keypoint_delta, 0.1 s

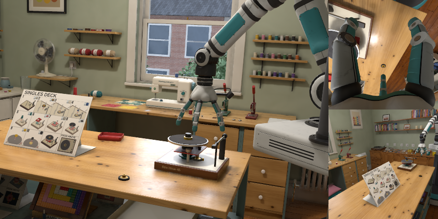R 160 293 1383, 0 100 0, -85 0 -53, 158, tips 0 -90 147, 85 -28 147, 53 73 147, -53 73 147, -85 -28 147. Base. Camera 538, 1 17 98, 100 -5 0

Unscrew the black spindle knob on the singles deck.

R499501501500500500500499500 B532456519
